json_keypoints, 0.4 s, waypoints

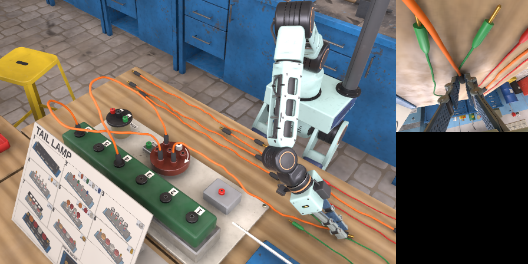R 445 368 24, -25 66 -71, -93 -36 0, 15. Base. Camera 1143 438 905, -57 -47 -68, -65 76 2
{"arm": {"points": [475.4, 288.4, 108.9, 461.5, 373.9, 24.1, 429.0, 361.6, 24.1]}, "base": [0.0, 0.0, 0.000]}

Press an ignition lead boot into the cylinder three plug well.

{"arm": {"points": [475.7, 287.9, 128.5, 455.6, 369.3, 42.0, 436.9, 362.2, 42.0]}, "base": [-0.2, 0.1, 0.000]}
